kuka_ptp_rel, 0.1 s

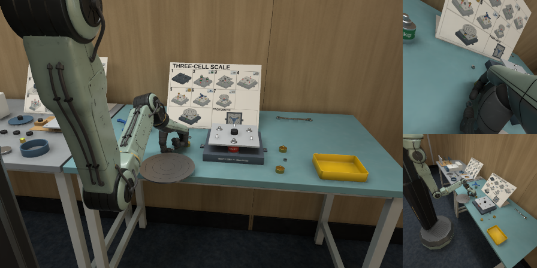R joints -52 5 107 -21 -81 33, 442 367 848, 0 0 -100, 96 27 0, 9, tips 22 36 129, 24 76 130, 8 52 85, -13 49 76. Torso joints 675. Base. Camera 19 -536 1405, 47 77 -44, 86 -52 0

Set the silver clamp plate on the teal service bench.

PTP_REL {A1 -0.01, A2 0.17, A3 0.57, A4 0.03, A5 -0.69, A6 -0.26}
GRIP(8.8)
